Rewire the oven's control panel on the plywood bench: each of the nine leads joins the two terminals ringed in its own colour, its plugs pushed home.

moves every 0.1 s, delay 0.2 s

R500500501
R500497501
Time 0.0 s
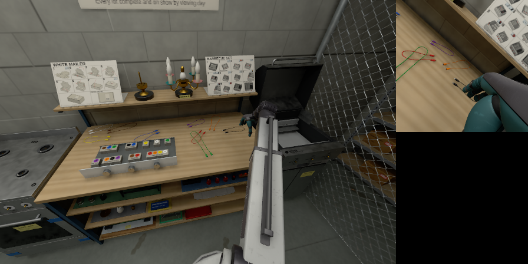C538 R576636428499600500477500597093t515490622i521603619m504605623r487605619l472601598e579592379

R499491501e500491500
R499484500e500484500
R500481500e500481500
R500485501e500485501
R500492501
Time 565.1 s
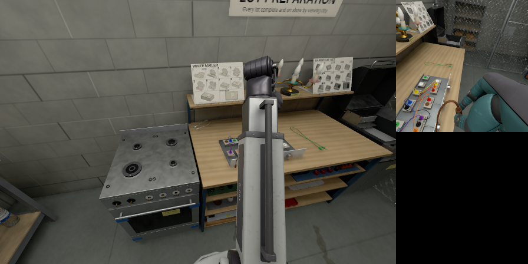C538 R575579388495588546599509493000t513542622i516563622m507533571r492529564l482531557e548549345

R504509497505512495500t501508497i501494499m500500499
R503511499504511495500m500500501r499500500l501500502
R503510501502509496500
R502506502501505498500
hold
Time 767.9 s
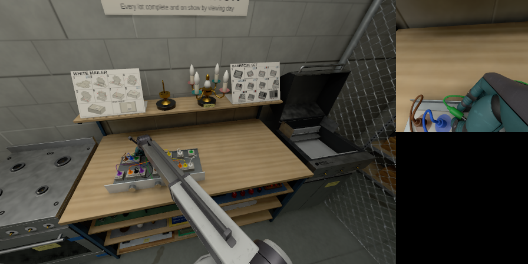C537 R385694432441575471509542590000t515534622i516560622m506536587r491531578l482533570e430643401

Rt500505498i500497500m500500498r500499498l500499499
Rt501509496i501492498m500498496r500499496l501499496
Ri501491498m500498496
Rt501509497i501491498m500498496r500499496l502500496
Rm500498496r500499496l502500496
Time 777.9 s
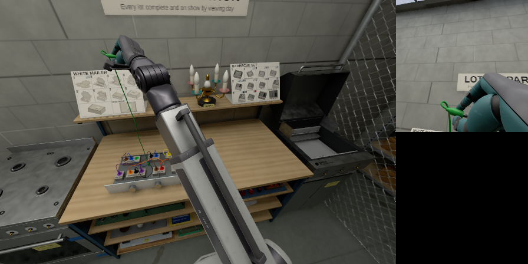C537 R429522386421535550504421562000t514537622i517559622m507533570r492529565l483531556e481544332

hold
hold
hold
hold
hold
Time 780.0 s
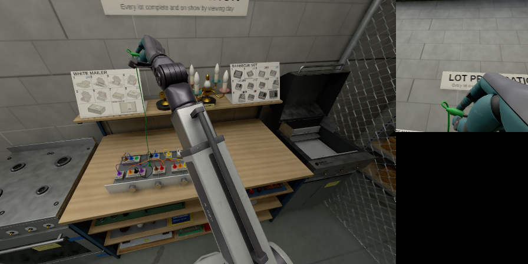C537 R449522398429536560512421560000t514537622i517559622m507533570r492529565l483531556e494545338

R550503531499511499500
R553504532498511499500
R554504532498511499500
R553505532498511499500
R553506533497511499500
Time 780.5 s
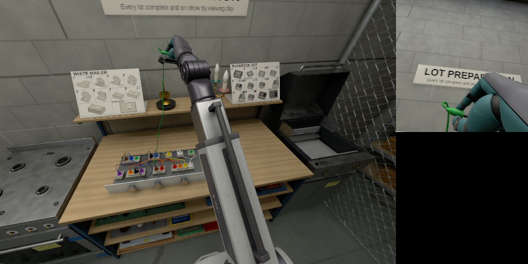C537 R472523412439537570521422559000t514537622i517559622m507533570r492529565l483531556e506545345

R553508533497511499500
R552512532496510499500
R550516531496510499500
R549520531495510499500
R548523530494509499500
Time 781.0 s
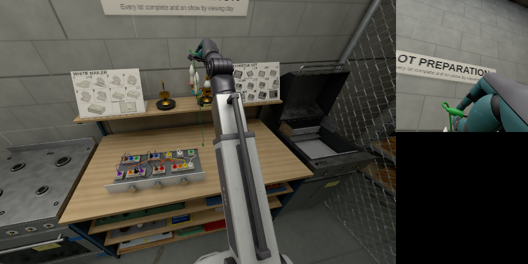C537 R500527429453542578530425559000t514537622i517559622m507533570r492529565l483531556e521545355

R545522527495508499500
R541519525495507499500
R534516521496506499500
R529514516496505500500
R525515513496504500500
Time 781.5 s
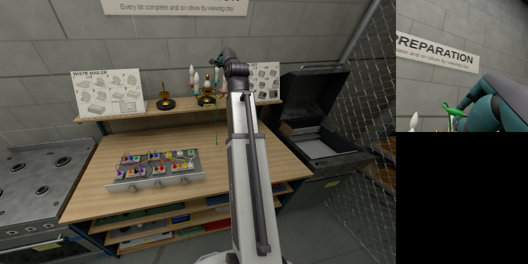C537 R527539444466550580538430560000t514537622i517559622m507533570r492529565l483531556e537550368

R523517512497504500500
R520518512497504500500
R517517510497503500500
R512513508497502500500
R508508506
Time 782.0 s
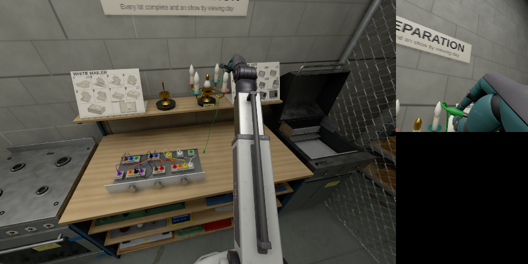C537 R540548450472555579543434561000t514537622i517559622m507533570r492529565l483531556e544554373

R504504503
hold
R500500501
hold
hold
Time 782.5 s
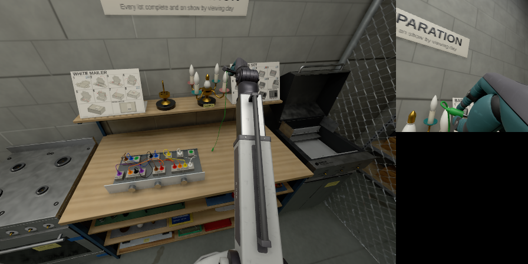C537 R543551452472556578544435562000t514537622i517559622m507533570r492529565l483531556e546555374

hold
R499500501
R499501500
hold
R500500501
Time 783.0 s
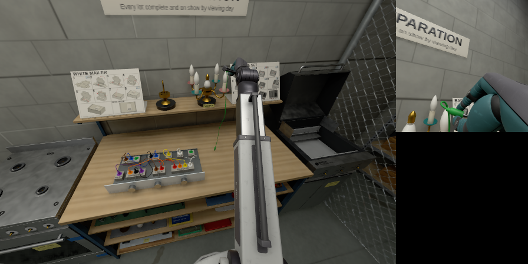C537 R543551452473556578544435562000t514537622i517559622m507533570r492529565l483531556e545555374

hold
hold
hold
hold
R502511498497498498500
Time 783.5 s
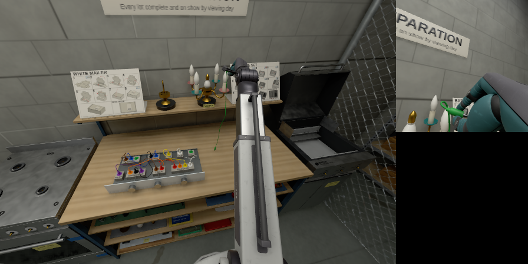C537 R543551452473556578544435562000t514537622i517559622m507533570r492529565l483531556e545555374

R504523494494497497500
R507534488493495496500
R508540482492492494500
R509541476492491494500t504510497r500500498
R511539472493491494500
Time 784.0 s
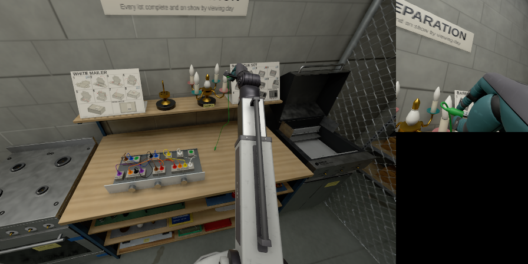C537 R544560449472562573538438568000t514537622i517559622m507533570r492529565l483531556e548560372

R513537470494490494500
R514536470495490494500
R517537473496490495500
R519538475496490496500t501511496
R522539478497491497500
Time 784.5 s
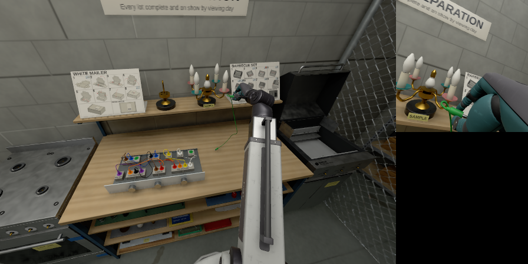C537 R550581433468573560518442580000t515536622i517558622m507533570r492529564l483531556e559573359

R524539480497493498500
R527539483497496499500
R529538487496498500500
R530538490495501501500
R532538493494504502500
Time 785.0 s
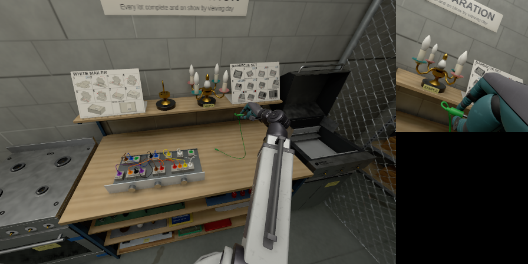C537 R563604419463577552504446584000t514536622i517558622m507533570r492529564l483531556e576591349

R532538494493506503500
R531539494492507503500
R530540492492506503500
R529540491493506504500
R528540492493506504500
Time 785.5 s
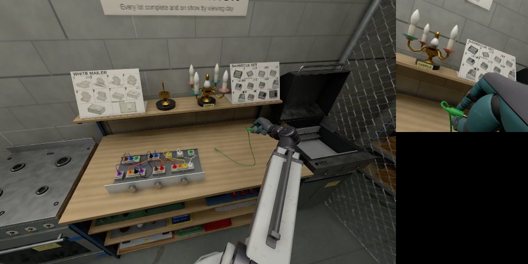C537 R579623415463580547513455588000t514536622i517558622m507533570r492529564l483531556e585601347

R527541492493505504500
R527542494493505504500
R528542496493505504500
R529541498493505504500
R529540499493505504500
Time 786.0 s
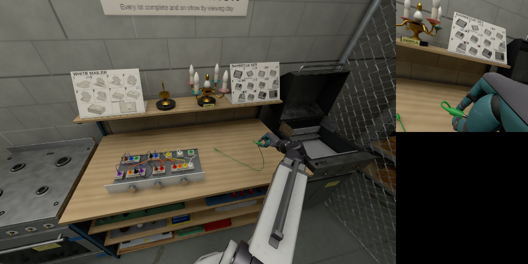C537 R596647409459582540526468591000t514536622i517558622m507533570r492529564l483531556e598619345

R529541500493505504500
R529541500494504503500
R529541500494504503500
R528541501494504504500
R528542501495504504500
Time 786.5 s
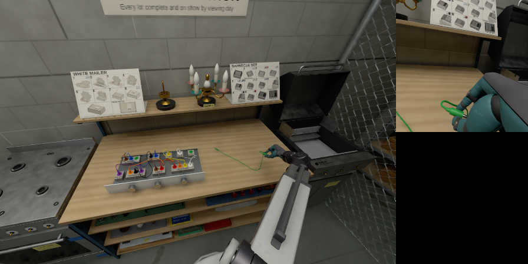C537 R611670408455583534536481592000t514536622i517558622m507533570r492529564l483531556e611634347

R527542501495504504500
R524538501495503504500
R520533502496503503500
R515527503497502502500
R510522503497501501500
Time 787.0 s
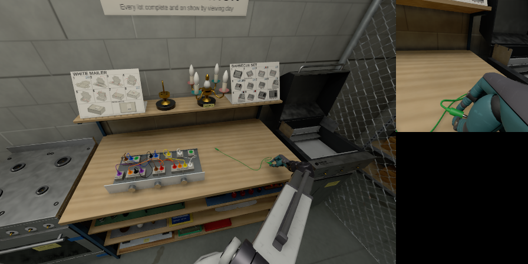C537 R625691408450581530542493590000t514536622i517558622m507533570r492529564l483531556e625650351

R506516502498501501500
R503511501
R501506501499500500500
hold
hold
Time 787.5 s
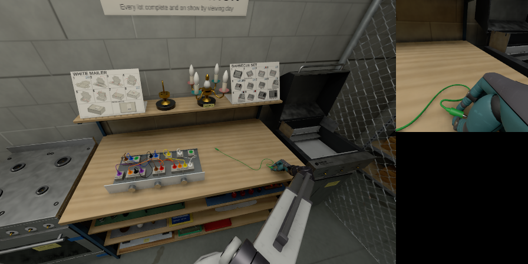C537 R630701409448581529544497589000t514536622i517558622m507533570r492529564l483531556e628657352

hold
hold
hold
R498500501
hold
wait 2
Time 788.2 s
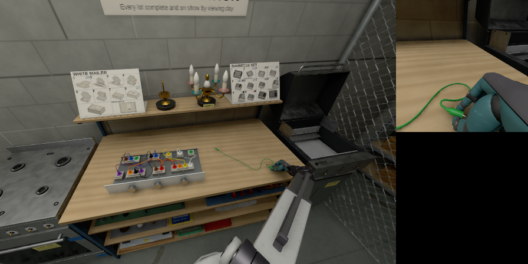C537 R630701409449581528544497590000t514536622i517558622m507533570r492529564l483531556e628656353

R500502501t501506498i500496499r500500499
R500504501t500499500i500499500r500500501
R499504501i500501500r499500500
Rt499499500r500500499
Rt499498500i500501500r500500499
R499500502
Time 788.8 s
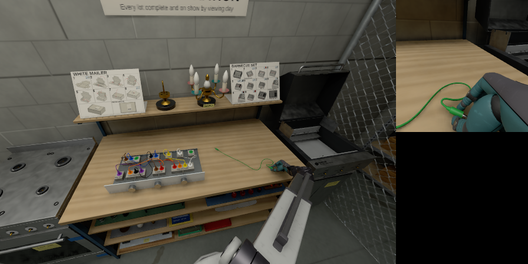C538 R634702407448581528544497590000t515536622i517560622m507533570r492528565l483531556e633657351

R499493501t498493501i499504501m500500501r500500501
R498486501t499489501i499507501m500501508r499501505l500500502
R499480500t500493501m500501511r499501506l500500509
R499479501t501497500i499503500m500502508l500500507
R500482501m499503508r500502508l499501509
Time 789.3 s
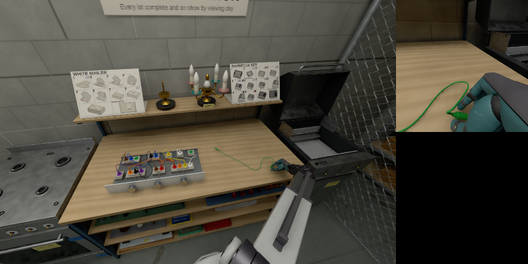C537 R630696409449581528544497590007t514527622i516566623m507533577r492529569l483530559e628652352

R499489501m499502507r500502506
R499494501t500501500m500501505r500501504l500501505
Rm500501503r500501502l500501504
Rl500501503
Rr500500501
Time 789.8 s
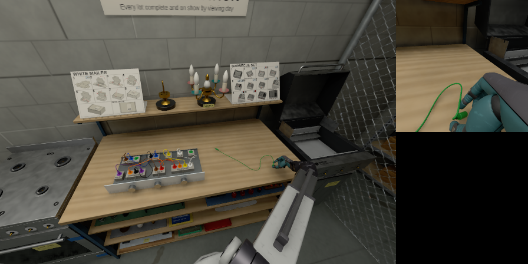C537 R630691409449581528544497590008t515528622i515567623m506536586r492531577l482531568e628648352

hold
R502502500
R504505498
R508506496
R512507494
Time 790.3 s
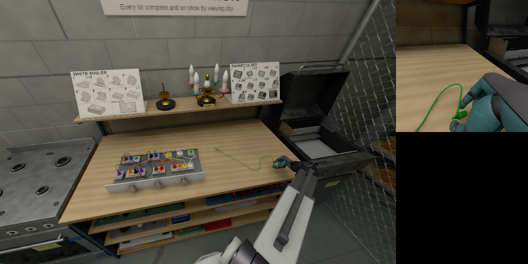C537 R630691409449581528544497590008t515528622i515567623m506536586r492531578l482532570e628648352

R516505492
R518502491
R519494490
R520485490
R514474493
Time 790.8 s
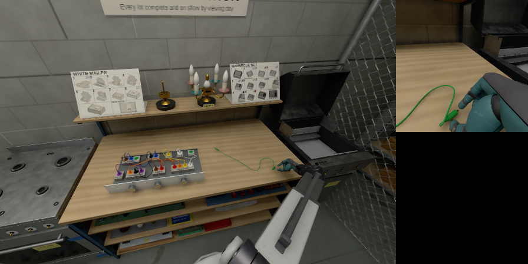C537 R639693404448581528544497590008t515528622i515567623m506536586r492531578l482532570e637650348

R508465496
R501464500
R497469502
R496481502
R497492502
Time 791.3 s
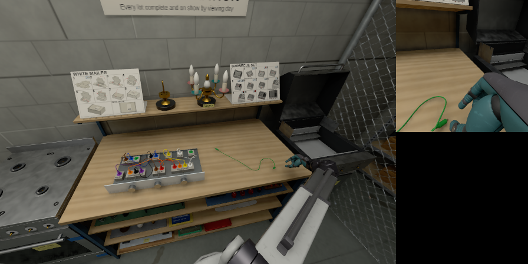C537 R643677401449581528544497590008t515528622i515567623m506536586r492531578l482532570e640636347

hold
hold
R486501508501495497500t500501500i500503501
R470502517502489494500i500499500
R453503525504484491500t500505499r500500499
